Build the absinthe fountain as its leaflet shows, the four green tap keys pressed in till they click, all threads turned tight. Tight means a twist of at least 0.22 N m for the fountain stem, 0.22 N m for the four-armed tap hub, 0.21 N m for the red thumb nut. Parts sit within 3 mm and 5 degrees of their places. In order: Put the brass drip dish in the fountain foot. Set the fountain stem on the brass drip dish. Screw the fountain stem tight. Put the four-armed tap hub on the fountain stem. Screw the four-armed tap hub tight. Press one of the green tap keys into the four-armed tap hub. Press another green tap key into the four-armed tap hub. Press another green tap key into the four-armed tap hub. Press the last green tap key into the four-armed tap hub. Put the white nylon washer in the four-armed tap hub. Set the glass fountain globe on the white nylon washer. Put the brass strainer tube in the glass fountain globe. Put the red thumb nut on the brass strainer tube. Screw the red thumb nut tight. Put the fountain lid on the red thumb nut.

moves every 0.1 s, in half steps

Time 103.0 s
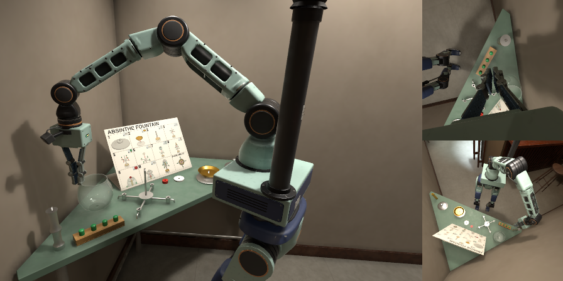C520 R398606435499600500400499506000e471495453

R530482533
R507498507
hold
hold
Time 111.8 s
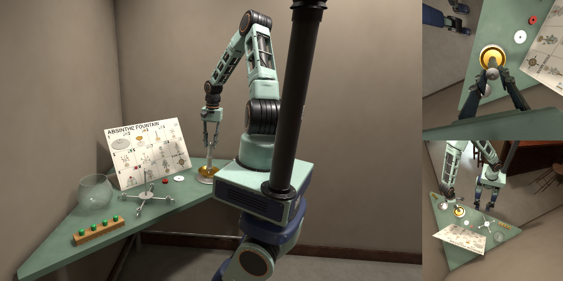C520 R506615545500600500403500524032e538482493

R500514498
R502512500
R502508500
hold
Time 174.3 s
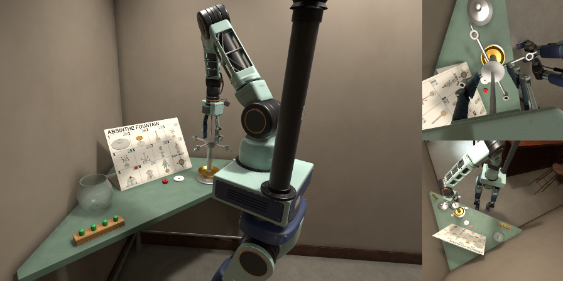C520 R506607545500600500574500433076e501481477

R500500498500392500500
R500500500500392500500
R500500500500392498500
R500500500500392498500
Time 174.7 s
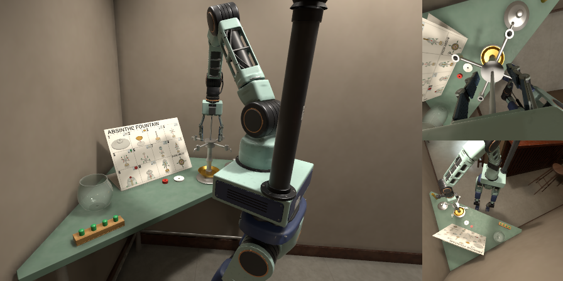C520 R506607545501600500600499509076e509479479

R500500500500392500500
R502498500500392500500
R502500500500392500500
R500500500500392500500
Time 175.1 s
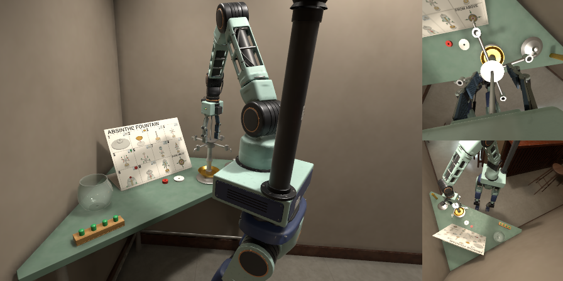C520 R506606545500600500561500579076e516477481

R500500500500394500500
R500500500500392500500
R500500500500390500500
R500500500500392500500e522500510
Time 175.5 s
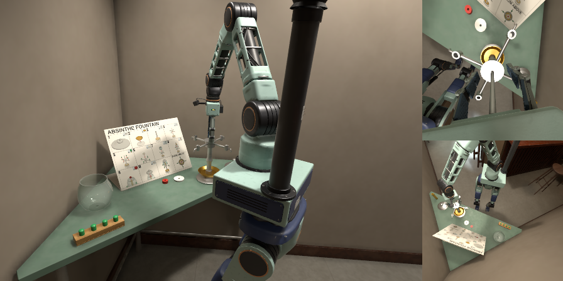C520 R506606545500600500484500599076e523476483

R500500500500392500500
R500500500500392498500
R502500500500392498500
R500500500500398500500
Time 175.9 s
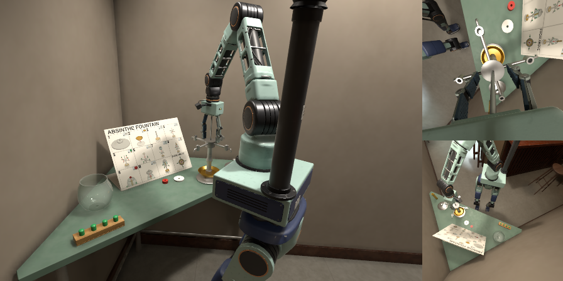C520 R506606545501600500417500556076e528476485

R500502500500436500500
hold
hold
R500498500500502500476
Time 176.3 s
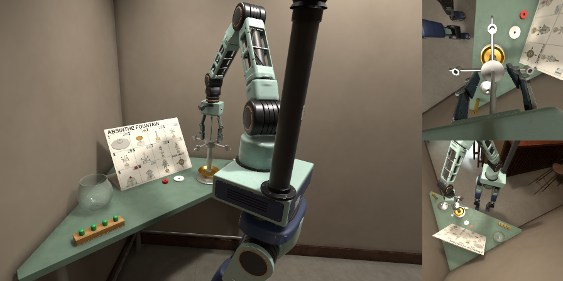C520 R506606545501600500408500540076e531476486

hold
R500500500
hold
hold
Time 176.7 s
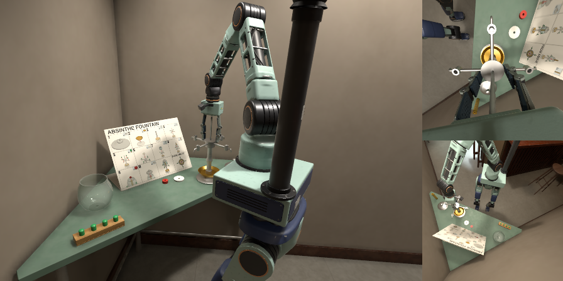C520 R506606545500600500408500540061e531476486

hold
R502502500500506500500
R502502500500544500500
R502502500500584500500
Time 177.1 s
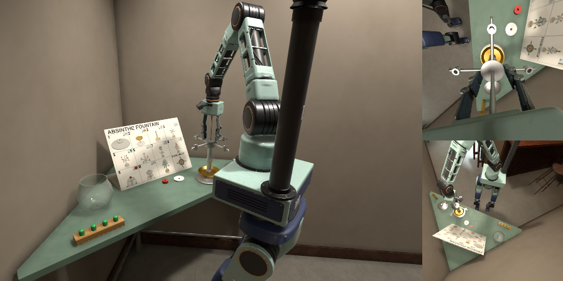C520 R506606545500600500420500559061e530476486

R502502500500602500500
R502502500500606502500
R500502500500604502500
R500502500500606502500
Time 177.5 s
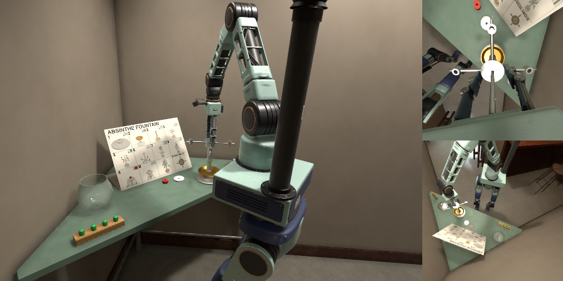C520 R506606545500600500487500599061e524476484

R500502500500604500500
R500502500500604500500
R500502502500604500500
R500502502500602500500
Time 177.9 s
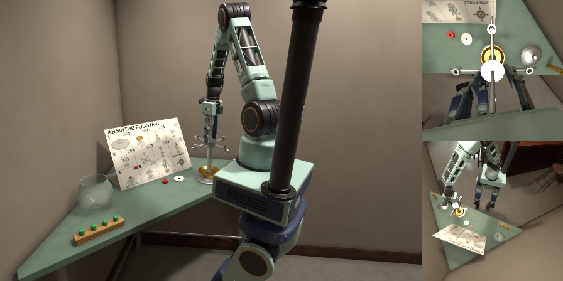C520 R506606545500600500562500578061e518477482

R500500502500604500500
R500500502500604500500e463508488
R500500502500604500500
R500500502500604500500
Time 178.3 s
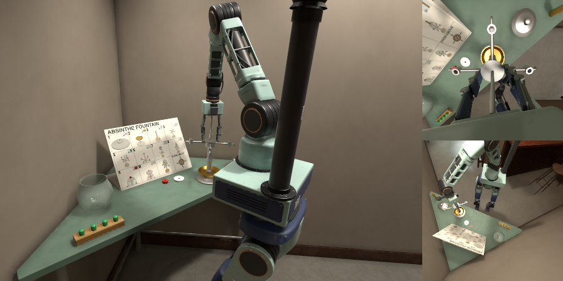C520 R506606545500600499599500511061e510478480

R500500502500604500500
R500500502502606500500
R500500502502604500500
R500500502500604500500
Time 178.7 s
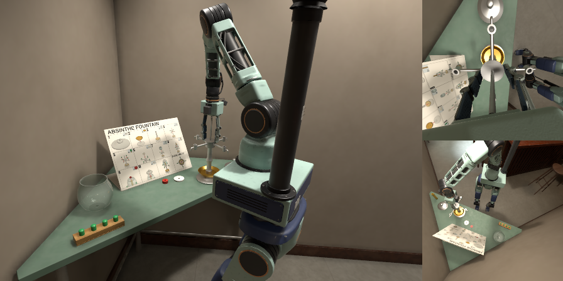C520 R506606545500600500583499444061e503480478

R502500502500602502500
R502500502502602500500
R502500502502604500500e459520487
R502500502502600500500
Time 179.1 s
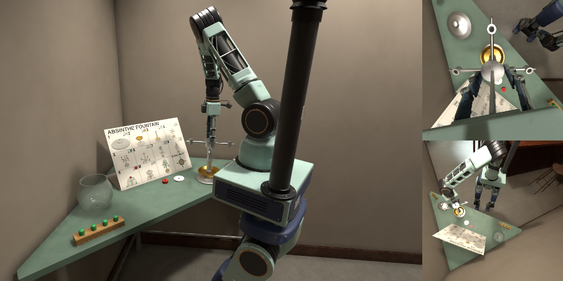C520 R506607545500600499509499400061e495484476

R502500502502580500500
R502500502502558500500
R502500500502550500500
R502500500502546500500
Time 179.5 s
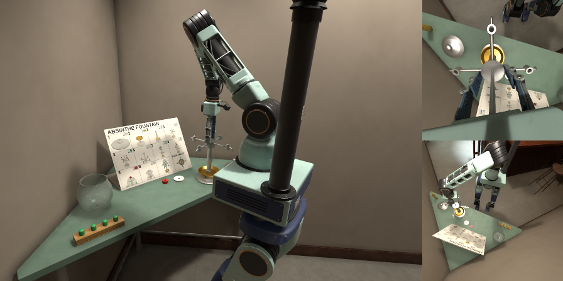C520 R506607545500600500468500405061e490487474

R502500500500546500500
R502500500500544500500
R500500500500528500500
R500500500500512500500
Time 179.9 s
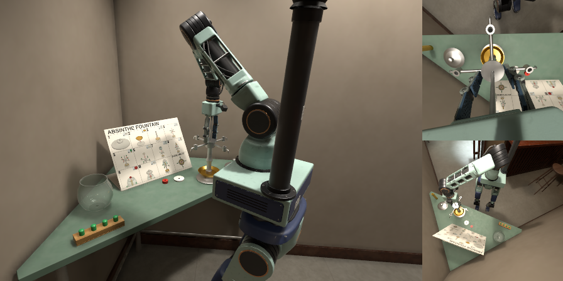C520 R506607545500600500443500418061e488489474

hold
hold
R500500500500504500515
hold
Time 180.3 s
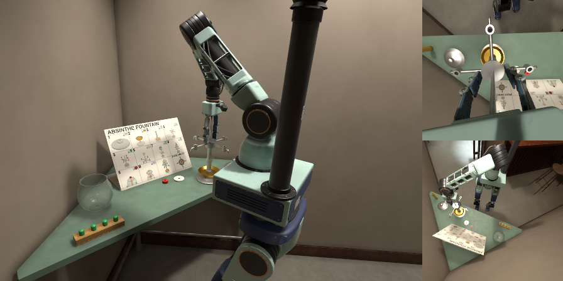C520 R506607545500600500442500418063e488489474

hold
hold
R500478500
R500436500
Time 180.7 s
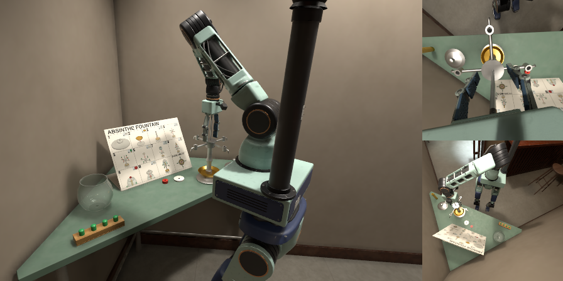C520 R506603545500600500441500419076e488488473

R500406500
R500398498
R500400498e516470465
R500400500
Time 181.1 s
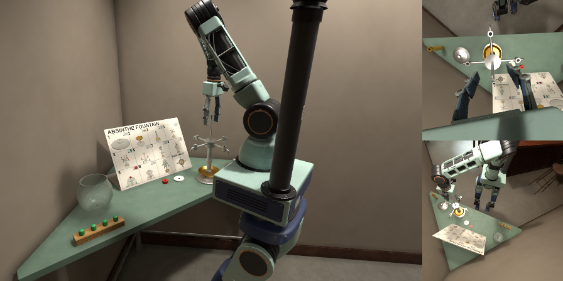C520 R506581545500600500441500419076e492480465

R490412488500486498495
R474434468500464498500
R456460451500446498490
R449490442498436498500
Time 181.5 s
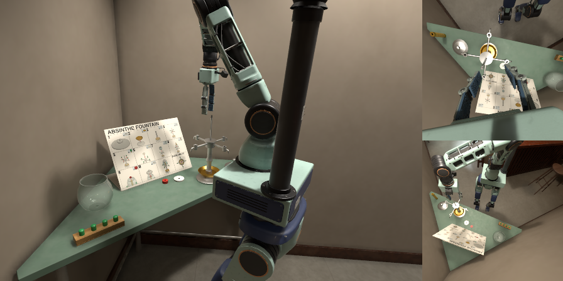C520 R501569539500600501462501408066e498473455

R446514441498430500495
R449532442498430500500
R448544440500428500494
R446548441500430500500
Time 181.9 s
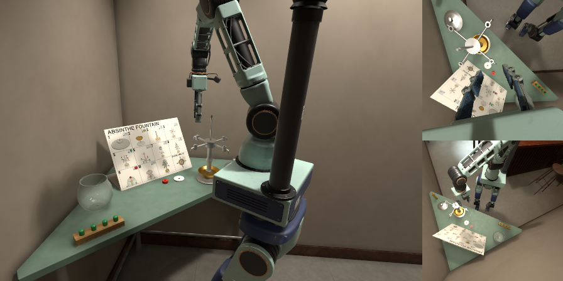C520 R489575527500600500514500401055e503468448

R446546441498430500494
R449544442498432500500
R448546440500430500495
R451544442500432500500
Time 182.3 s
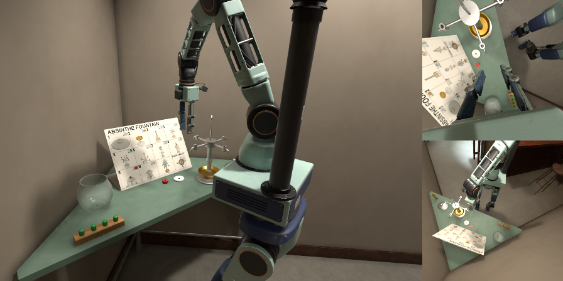C520 R476586512501600500567500426045e504467445

R448546440500430500490
R449546442500430500500
R449546442498430502500
R446546441498430502500
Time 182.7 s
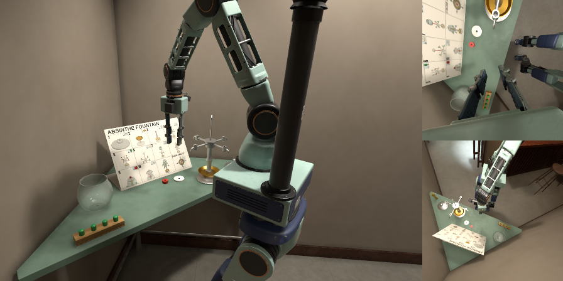C520 R465596500500600500596500471035e501469444

R449544442500432500500
R448546438500430500500
R448546440500432502500
R448546440498432502500
